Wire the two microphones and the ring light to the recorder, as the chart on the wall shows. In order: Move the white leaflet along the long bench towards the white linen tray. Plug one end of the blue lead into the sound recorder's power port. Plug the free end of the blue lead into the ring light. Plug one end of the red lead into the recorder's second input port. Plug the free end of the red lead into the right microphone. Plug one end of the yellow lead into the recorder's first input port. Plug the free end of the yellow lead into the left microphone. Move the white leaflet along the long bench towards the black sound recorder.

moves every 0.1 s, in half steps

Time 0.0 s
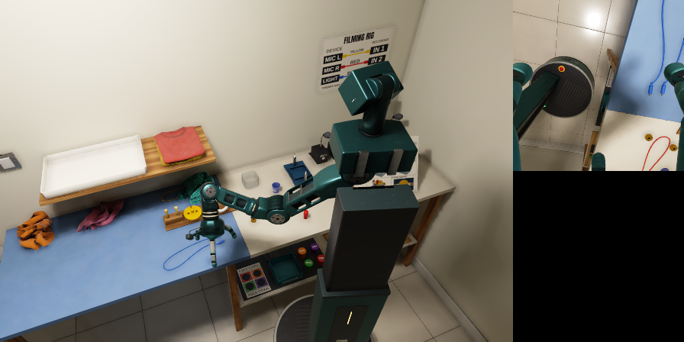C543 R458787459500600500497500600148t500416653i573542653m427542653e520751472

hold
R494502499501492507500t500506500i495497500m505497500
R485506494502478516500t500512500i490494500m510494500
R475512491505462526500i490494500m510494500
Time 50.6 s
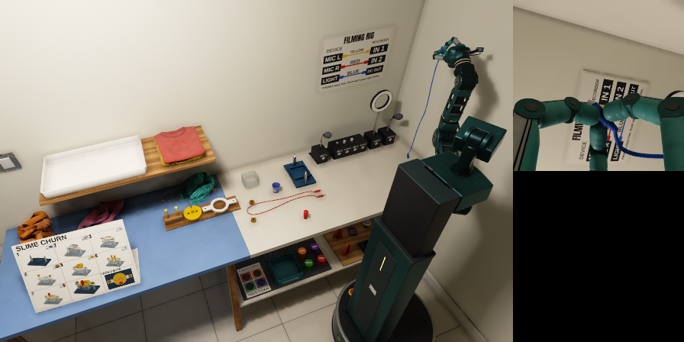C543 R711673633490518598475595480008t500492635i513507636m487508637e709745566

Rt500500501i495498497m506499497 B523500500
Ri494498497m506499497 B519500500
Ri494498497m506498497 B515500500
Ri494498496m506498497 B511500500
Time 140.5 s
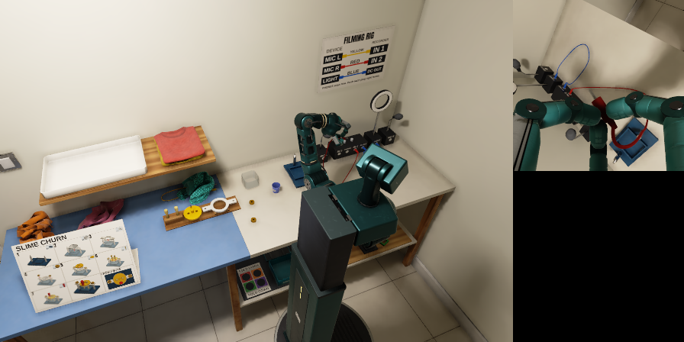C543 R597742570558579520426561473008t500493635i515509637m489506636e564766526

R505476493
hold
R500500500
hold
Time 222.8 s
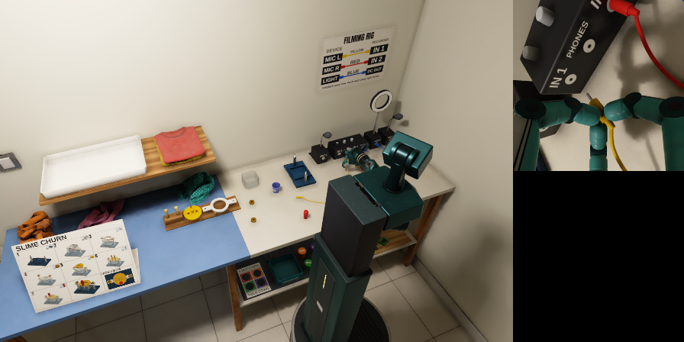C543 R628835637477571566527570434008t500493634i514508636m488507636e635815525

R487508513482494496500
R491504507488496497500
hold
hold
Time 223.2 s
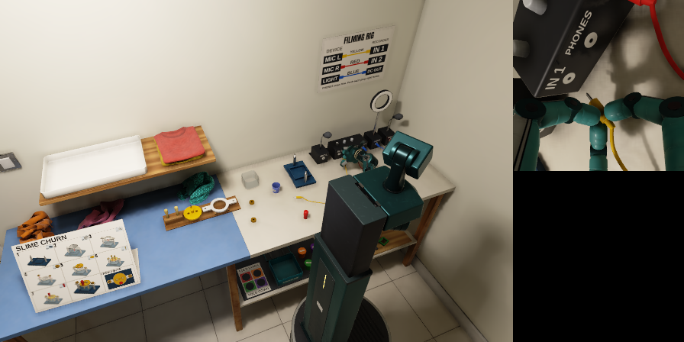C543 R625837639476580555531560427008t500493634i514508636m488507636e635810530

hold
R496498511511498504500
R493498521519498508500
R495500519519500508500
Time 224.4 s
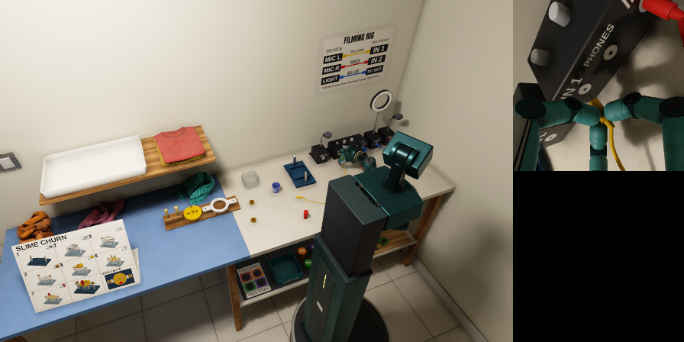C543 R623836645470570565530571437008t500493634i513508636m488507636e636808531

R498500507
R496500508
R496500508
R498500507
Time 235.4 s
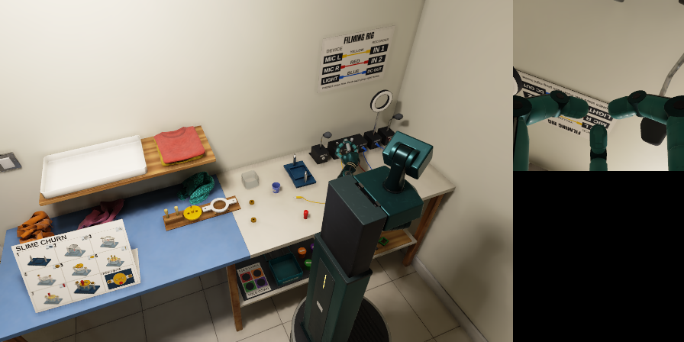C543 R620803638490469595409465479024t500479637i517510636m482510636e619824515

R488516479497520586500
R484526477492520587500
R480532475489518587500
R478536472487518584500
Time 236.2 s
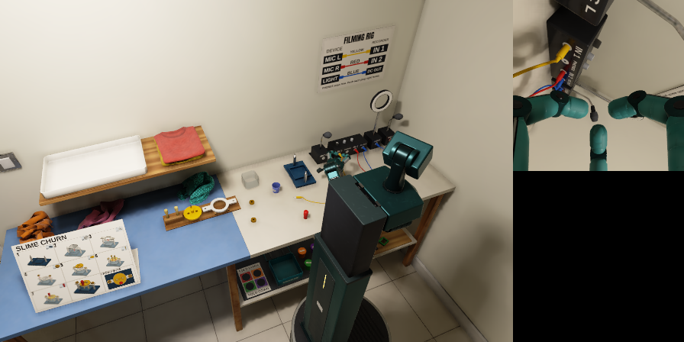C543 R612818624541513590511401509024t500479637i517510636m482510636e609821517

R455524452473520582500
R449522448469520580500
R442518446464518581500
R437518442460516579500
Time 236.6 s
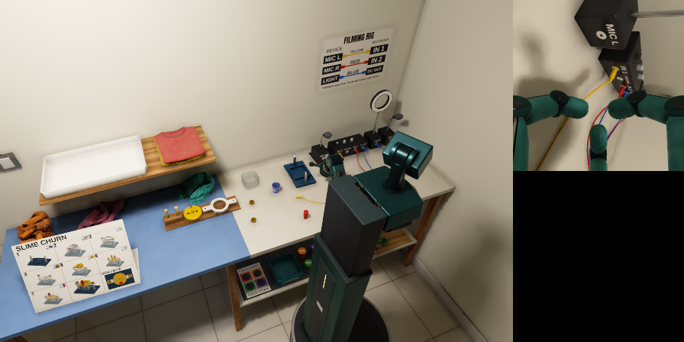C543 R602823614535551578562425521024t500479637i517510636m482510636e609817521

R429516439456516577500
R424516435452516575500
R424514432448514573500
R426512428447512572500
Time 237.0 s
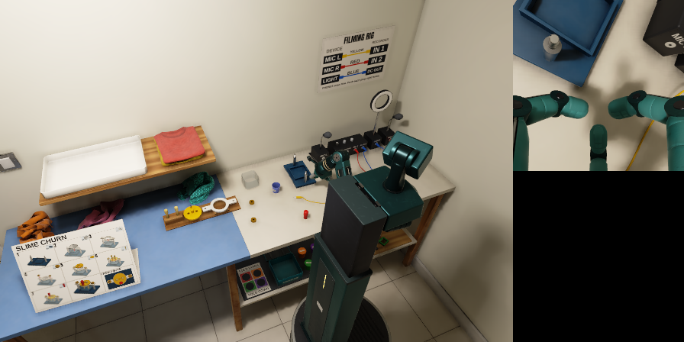C543 R584828598502586552594480528024t500479637i517510636m482510636e612816523

R430510423444514572500
R436506421442514568500
R450502430449510558500
R464502442459510548500
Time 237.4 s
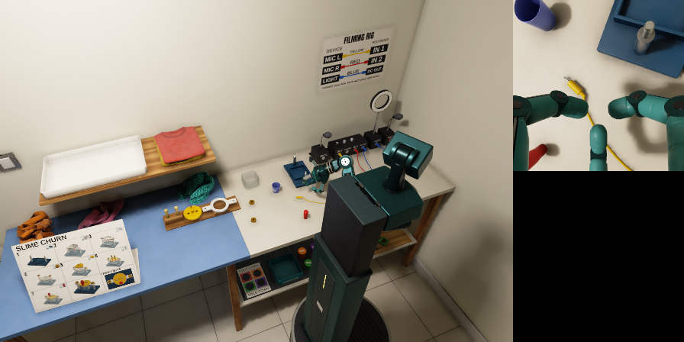C543 R567829578456589512589543513024t500479637i517510636m482510636e617821518

R475502456470508536500
R487500470478506524500
R495500487490504513500
hold
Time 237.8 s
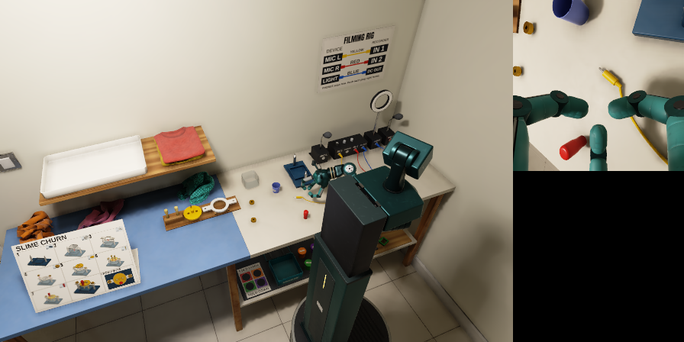C543 R563829571439580500580561500024t500479637i517510636m482510636e619825513

R500502500
hold
hold
hold
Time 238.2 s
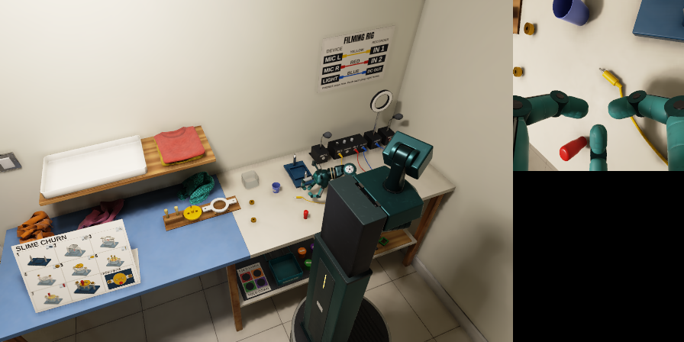C543 R563829571439579500579561500024t500479637i517510636m482510636e619825513

R477524513
R456550525500502500500
R458556525
R469550519500502500500
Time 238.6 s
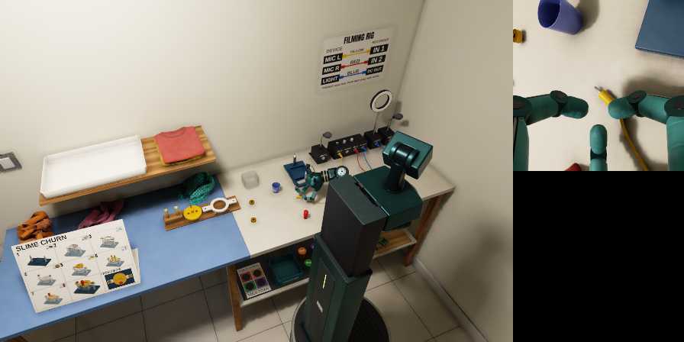C543 R556838575439579500579561499024t500479637i517510636m482510636e617825513

R485538510
R496528501t500504500i498499500m502499500
R500522500t500506500i496498500m504498500
R500518500
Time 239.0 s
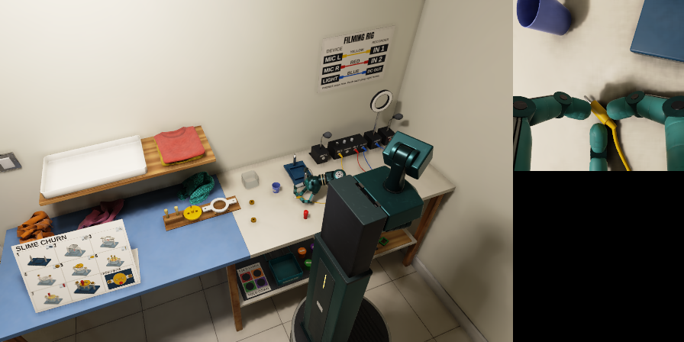C543 R554845576439579501579561499018t500484637i515509636m485509636e616825512

R500510500t500505500i496498500m504498500
Rt500504500i496498500m504498500
Rt500504499i496498500m504498500
Rt500504500i501500500m499500500
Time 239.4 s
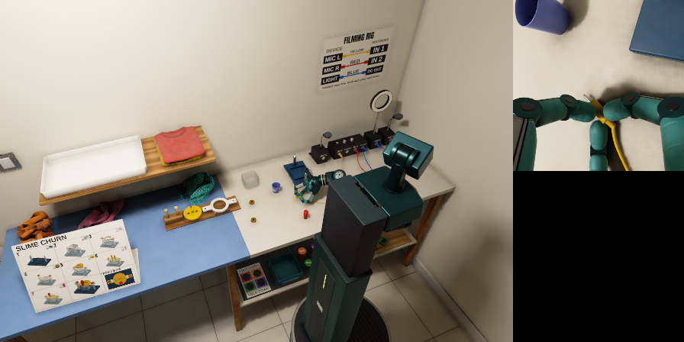C543 R554845576439579501579561499011t500489636i513507637m487508637e616825512

Rt500504500
Rt500504500i500500499
hold
Rt500501499i497498499m503498499
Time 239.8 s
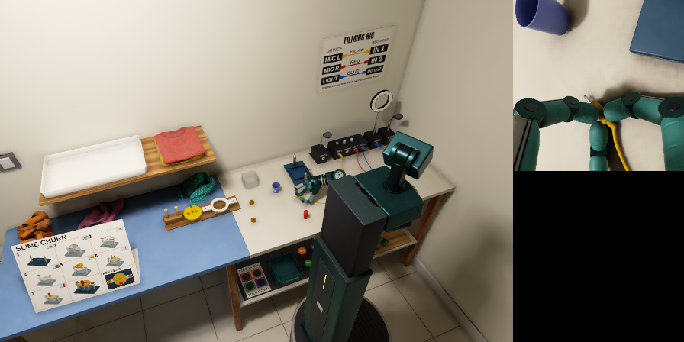C543 R554845576439579501579561499010t500491637i513508636m486508636e616825512

Rt500502498i495497497m505497497
hold
R500508500
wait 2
R500496500
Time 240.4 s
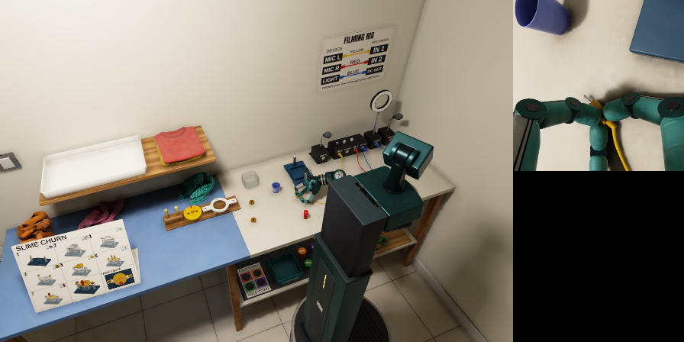C543 R554845576439579501579561499008t500493635i513507636m487508636e616825512

R500482500
R507464502501504502500
R518452504502508503500
R541450506503518508500
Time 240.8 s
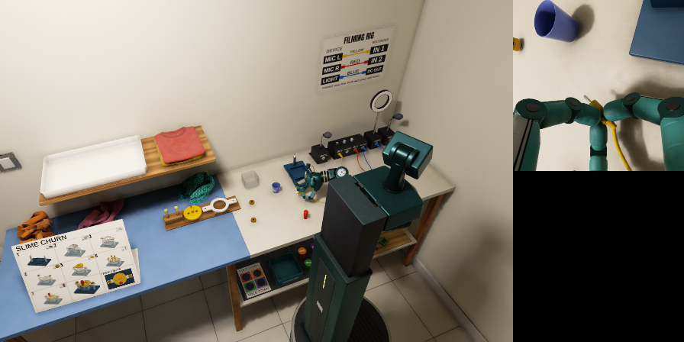C543 R556837577438578505578562496008t500493635i513507636m487508636e617825513

R561450513503528510500
R583446524505538513500
R594446533508546514500
R596460552507550512500
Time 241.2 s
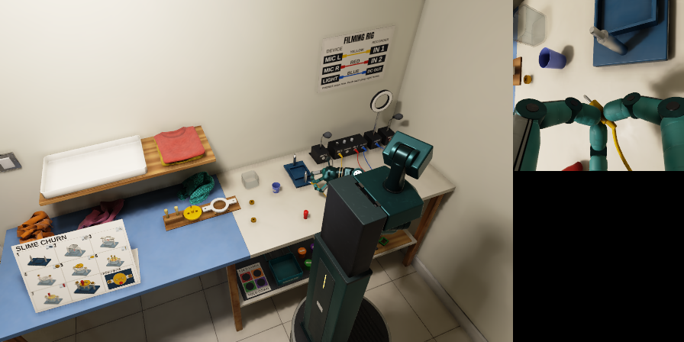C543 R575825584436571528567570476008t500493635i513507636m487508636e624829507

R588478571506552511500
R581494584506552508500
R576506593508552507500
R562518602505554506500
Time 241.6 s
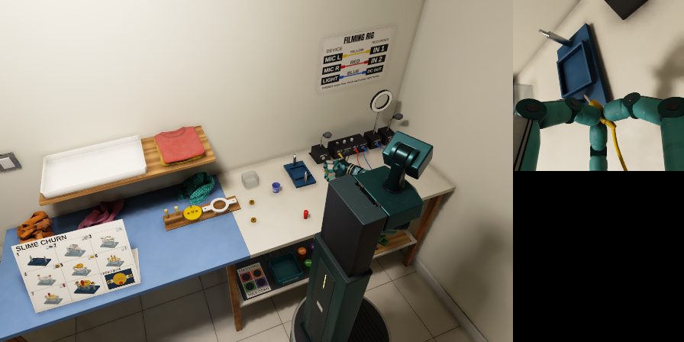C543 R593825604448566554549575456008t500493635i513507636m487508636e628830505

R546528604502554506500
R528536595502546503500
R514538580501540502500
R505534565501532502500
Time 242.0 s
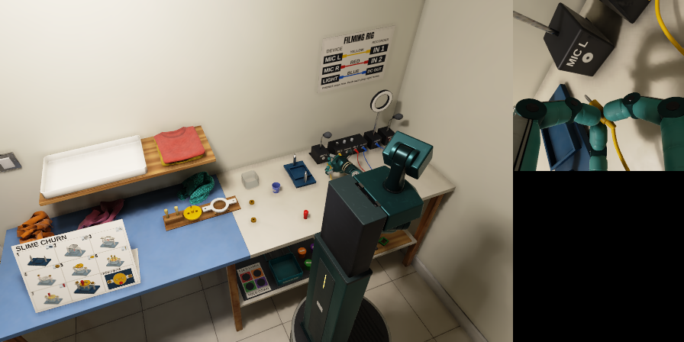C543 R600832624466564569529577443008t500493635i513507636m487508636e626827510

R502530552501526502500
R503522536500518500500
R502516522500512500500
R499508511
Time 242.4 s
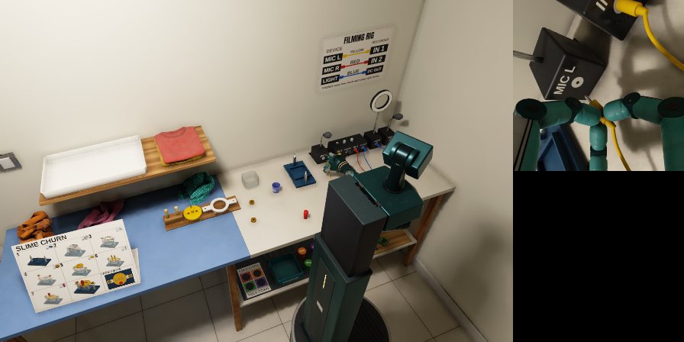C543 R601836631474564573521577440008t500493635i513507636m487508636e623825513

R498504504
hold
hold
R494500512489498496500
R489500521477494490500
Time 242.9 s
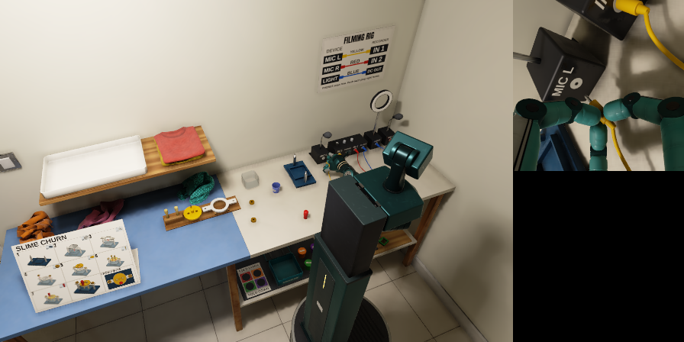C543 R600836632474566570522575438008t500493635i513507636m487508636e623824516

R492500522477494490500
R495500514483496495500
R497498505492498496500
hold
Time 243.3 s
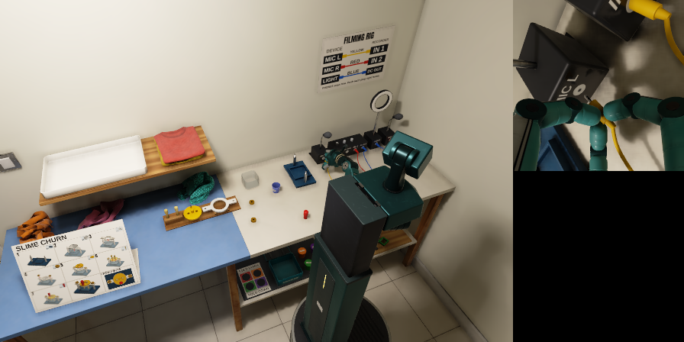C543 R599837635476576561528566430008t500493635i513507636m487508636e622817523

R500498500500500500500
hold
hold
R498500504
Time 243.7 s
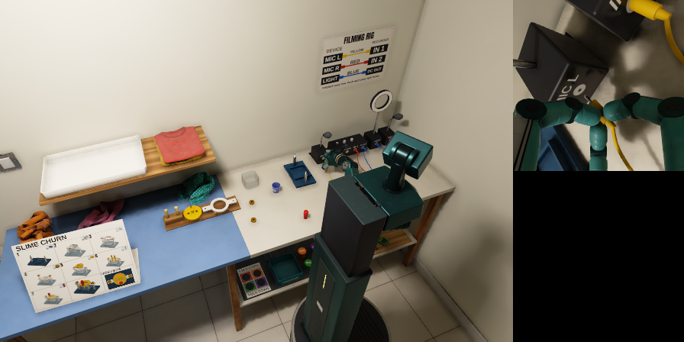C543 R599837635476576561528565430008t500493635i513507636m487508636e622817523

R496500508
R496500508
R496500508501502502500
R496500508
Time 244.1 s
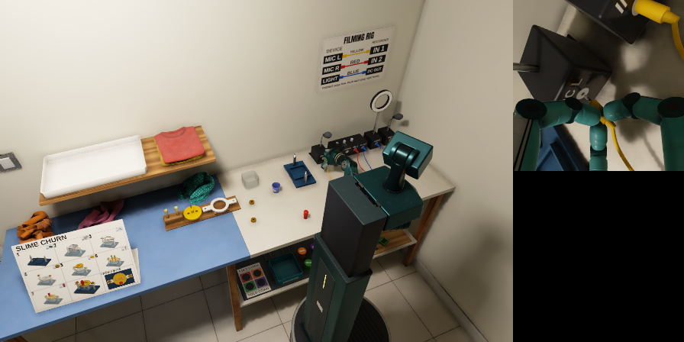C543 R598837637476576561528566430008t500493635i513507636m487508636e621816524

R498500507
R498498507
R498498507503500500500
R499498506506500501500
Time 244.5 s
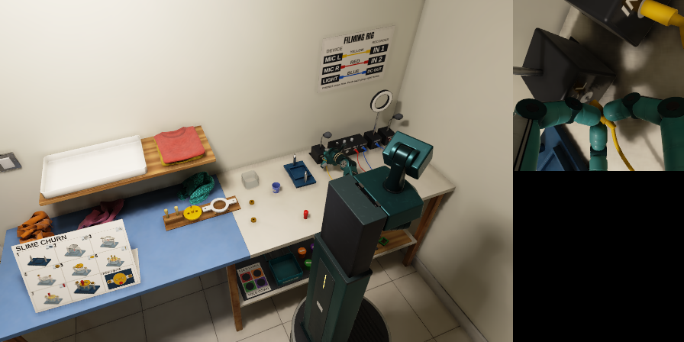C543 R598837638476575561527566430008t500493635i513507636m487508636e621815525

R498500504504500502500
R498500504
R500500503503500500500
hold
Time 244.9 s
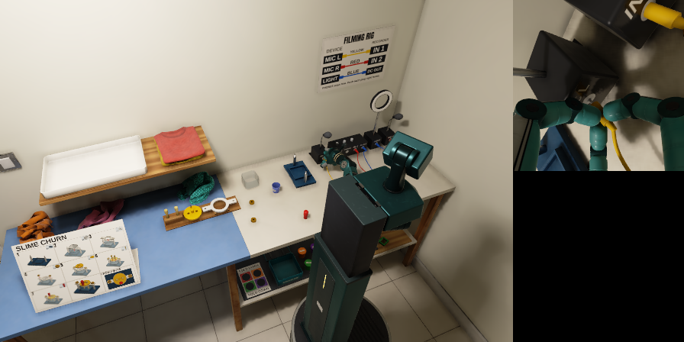C543 R597836639475573564527568432008t500493634i513507636m487508636e621815525

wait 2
Ri497498498m503498498
Ri499499499m501499499
Rt500499500i501500500m499500500
Rt500498500i501501500m499501500
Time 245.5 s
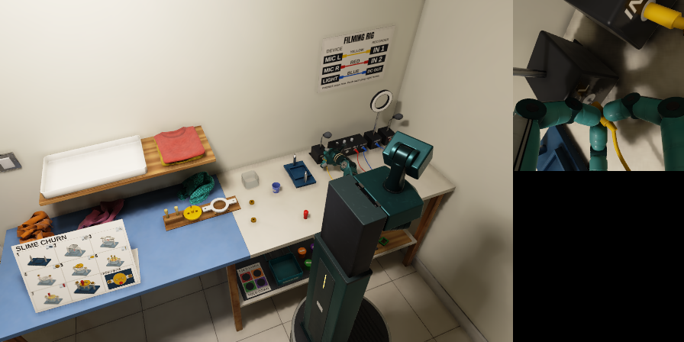C543 R597836639475573564527568432008t500493634i513507636m487508636e621815525

Rt500497500i502501500m498501500
Rt500497500i503502500m497502500
Rt500493501
Rt500492501i501500500m499500500
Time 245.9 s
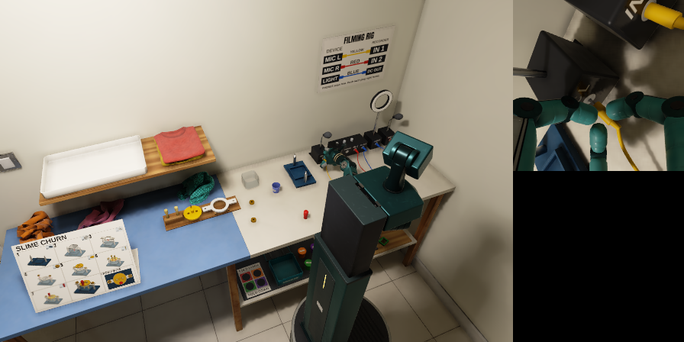C543 R597836639475573564527568432014t500490634i515509636m484509636e621815525

Rt500492502m501499500
Rt500494501
Rt500496501
Rt500497501
hold
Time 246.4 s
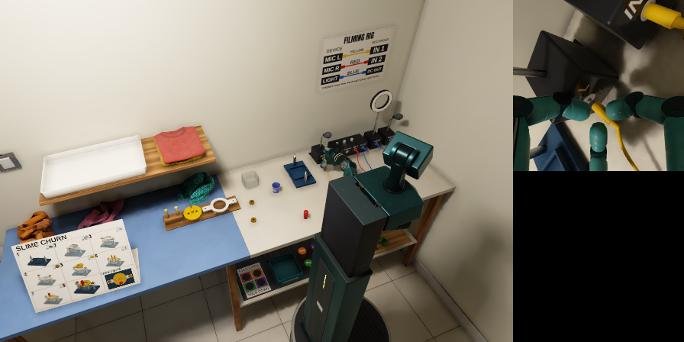C543 R598836639475573564527569432019t500482635i515509636m485509636e621815525

R502502496504500502500t500499501
R504504489508502504500t500500501
R506504485509504505500t500502501
R506502488510502503500
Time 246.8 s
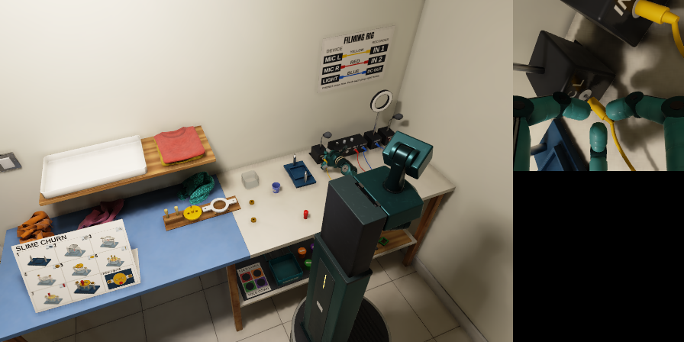C543 R598837637474568568524573436018t500482636i515509636m485509636e622819521

R504502492
R500500497501500502500
R500502500
hold
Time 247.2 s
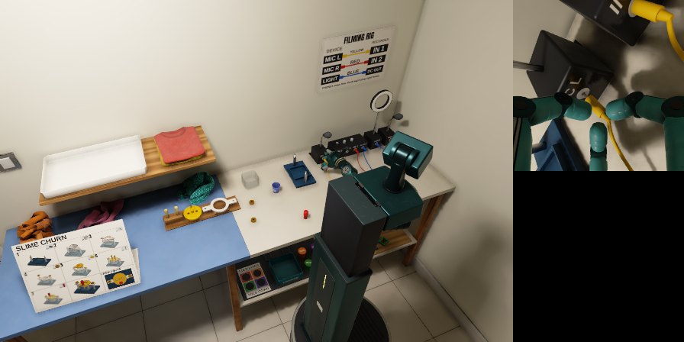C543 R599837636474567569523574437018t500483636i515509636m485509636e622820520

R500502500503500500500
R499506498507500502500
R500512497508500504500
R502508499
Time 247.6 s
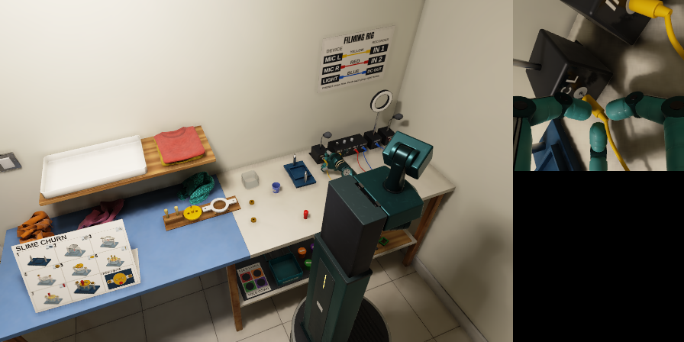C543 R599839636473564572522577440018t500483636i515509636m485509636e622821518

hold
hold
R500500500t500503500i497498500m502499500
Rt500505500i496498500m504498500
Ri496498500
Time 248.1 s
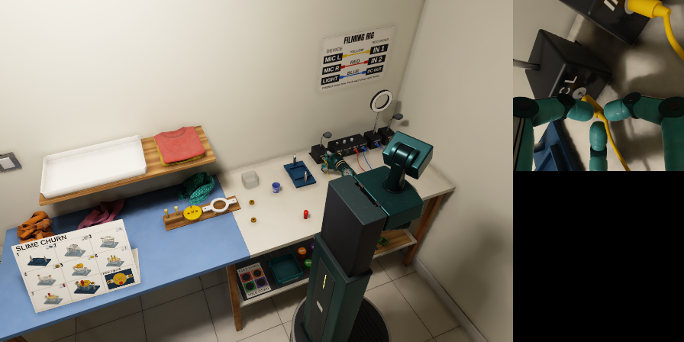C543 R599839636473563572522577440012t500487636i513507636m487508636e622821518

Rt500504500i496498500m504498500
Rt500504500i496498500m504498500
Rt500499500i501500500m504498500
Ri501501500m505497500
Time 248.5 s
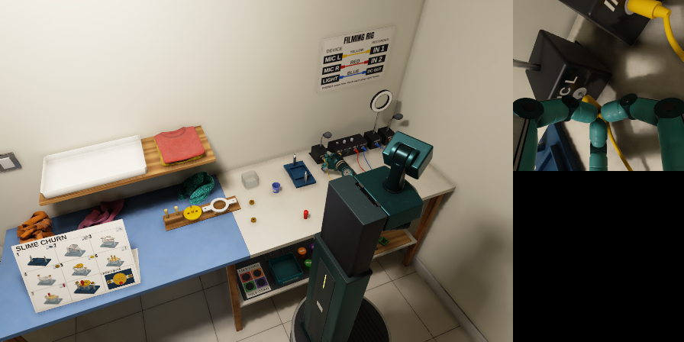C543 R599839636473563572522577440007t500489636i511506637m490506637e622821518

Rt500500499i499499499m501500499
Rt500504498i494497497m504498497
Rt500505498m504498496
Rt500504498i494496496m505497496
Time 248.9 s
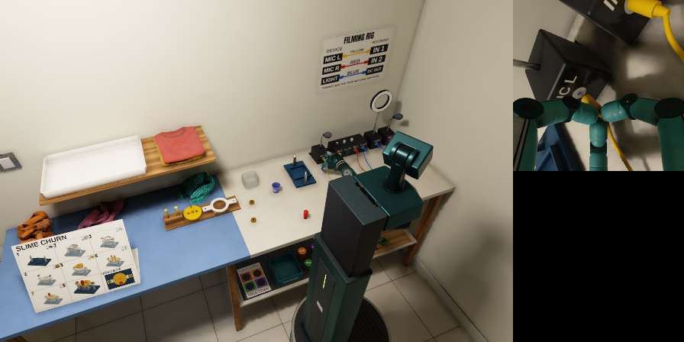C543 R599839636473563572522577440005t500490635i511506637m491505637e622821518

Ri493496495
Rt500503499i492496495m506496495
R498496501499500498500t500503498i492495494m507496494
R500492503495500497500t500504499i491495494m508496494
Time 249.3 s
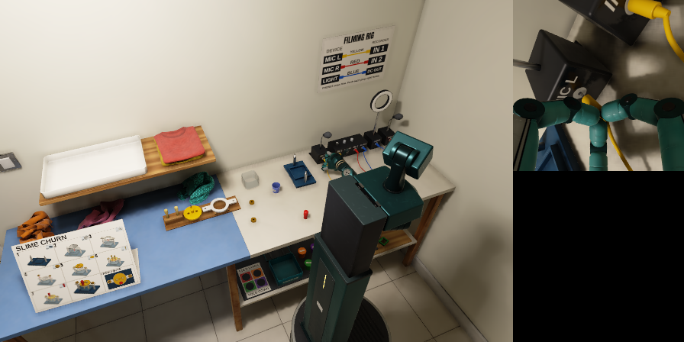C543 R599838636473564572523576440004t500492634i511506637m491505637e622821518

R498492504493500498500t500504498i490494493m509495493
R499492506494502499500i490494493
R496494508t500503498i489493492m510494492
R496496511500500500500t500504498i488493491m511494492
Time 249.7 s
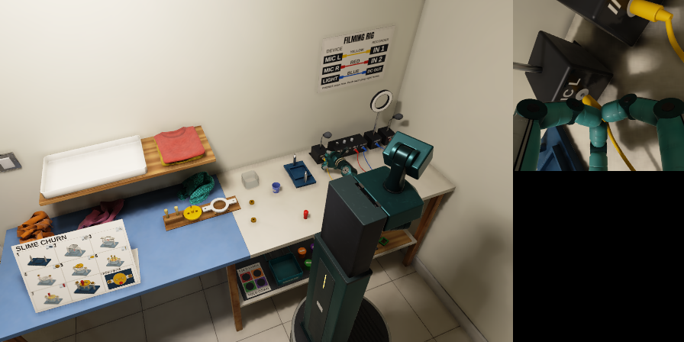C543 R599837637474567570523574437002t500495633i510506637m491505636e622820520

R496498511
R502500499
hold
Ri488493491m512493491
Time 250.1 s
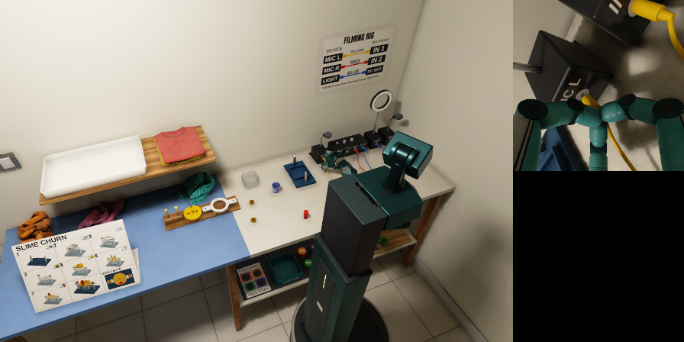C543 R599837637474567570523574437002t500495634i510506637m491505637e622820520

hold
R500500500
R498500501
R498498504
R498496507
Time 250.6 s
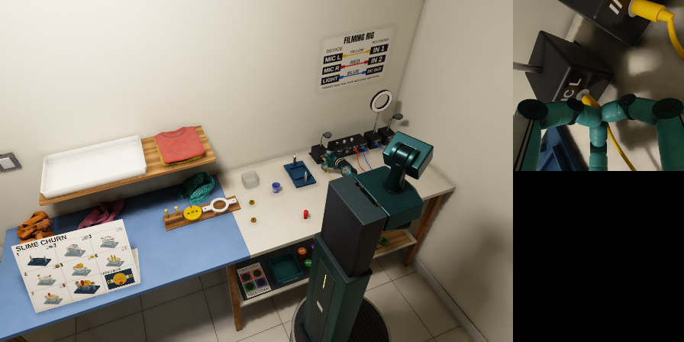C543 R599837637474567570523574437002t500495634i510506637m491505637e622820520

R496496511
R494498512
R494498515
R494498518
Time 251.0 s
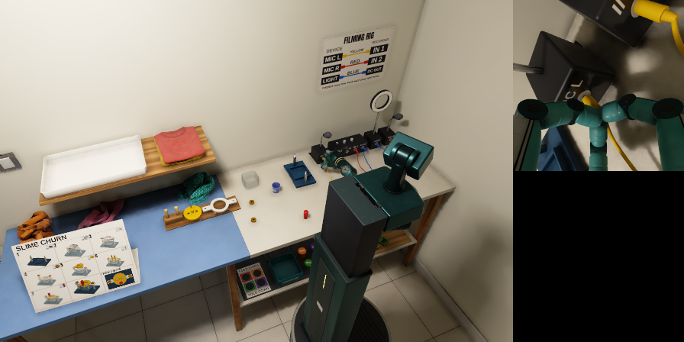C543 R598837638474567569523574437002t500495633i510506637m490506637e622819521

R492498519
R494500518
hold
hold
hold
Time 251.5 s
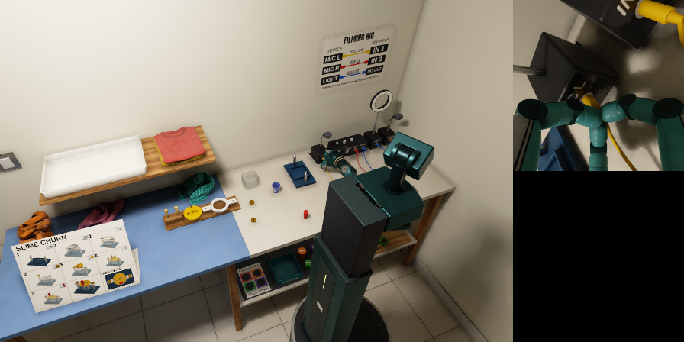C543 R598837638474567569523574437002t500495633i510506637m490506636e621818522

R498498507m511494492
R500498500t500498501i494497495m506497496
R500498500504500502500t500490502i502501498m498501498
R502496499507500502500t500487504i506503500m494504500
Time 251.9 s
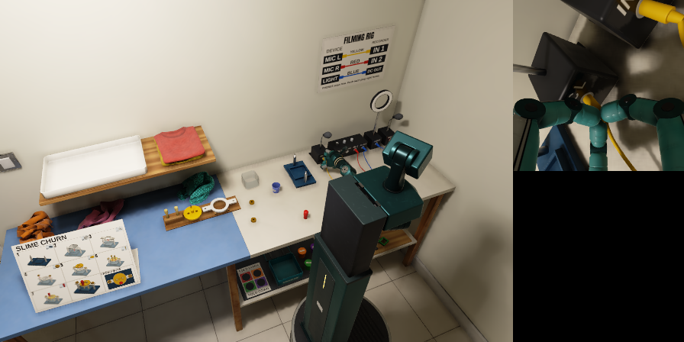C543 R598837638474566570523575438003t500493634i510506637m490506636e621819521

R502490496507500502500t500487503i507504500m493504500
R504488492504500502500t500494502m493504501
R504484489503500500500t500498500i502501500m497502500
R505478486m499500500
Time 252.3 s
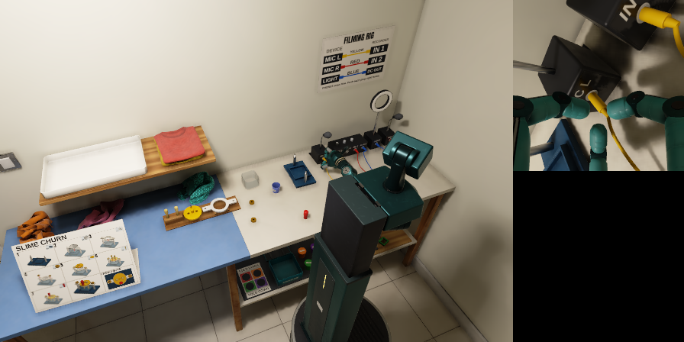C543 R598834637473563573522577441021t500481637i516509637m483510636e622821519

R506464482
R508458478
R506472485
hold
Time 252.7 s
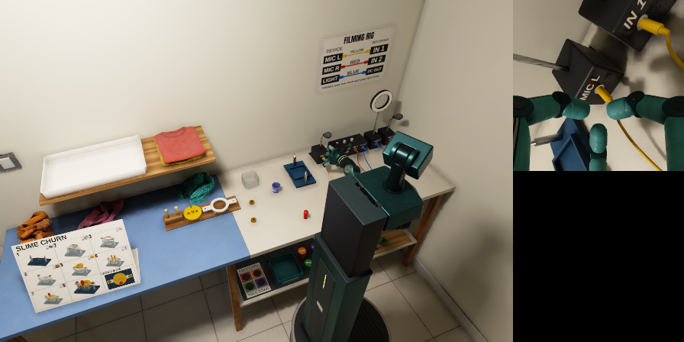C543 R600827633474563573522578441021t500481637i516509636m483510636e623822517

hold
hold
R512498493500488490500
R526496487502476476500
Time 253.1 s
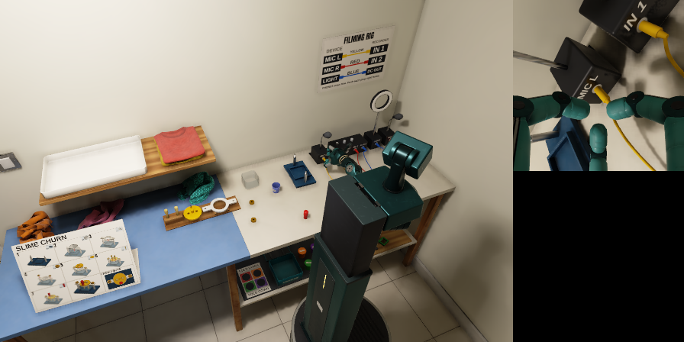C543 R602827632473565571530576442021t500481637i516509636m484510636e624822518

R531490481512460463500
R525486473525444455500
R512478470538438455500
R498472468548438457500
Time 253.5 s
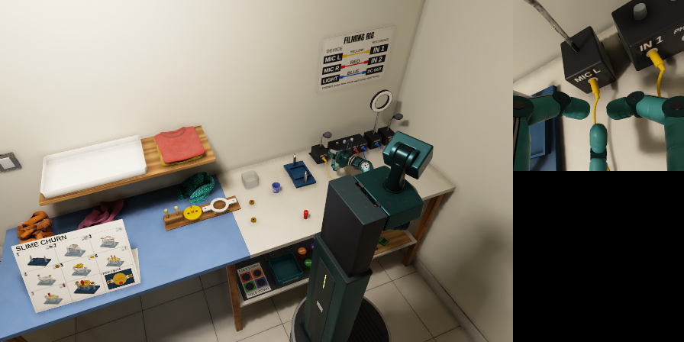C543 R605824627467561572566569472021t500481637i516509636m484510636e631821518

R484470467556438461500
R473472465561442465500
R463474463565446467500
R452476459569448469500
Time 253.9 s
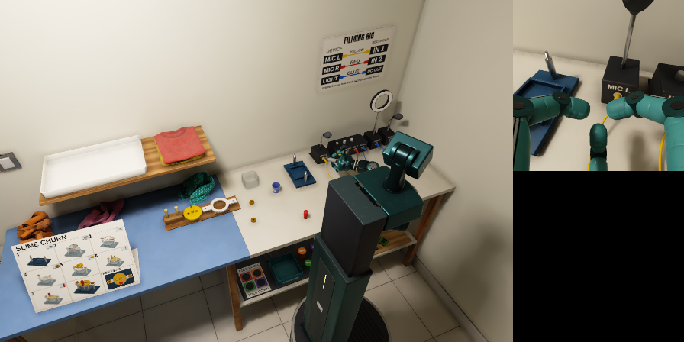C543 R598816619446534577582540540021t500481637i516509636m484510636e634821518

R445478452569450471500
R438478447571452475500
R433480441574452475500
R429484436576452476500
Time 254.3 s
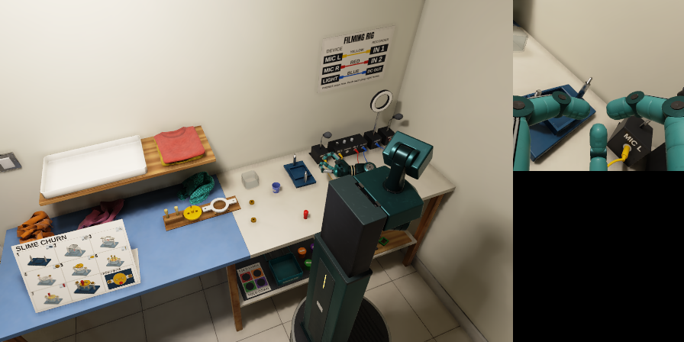C543 R584811606424506564564491576021t500481637i516509636m484510636e632821518

R427488433575454479500
R426488431575454479500
R426490428576454481500
R429494429578454482500
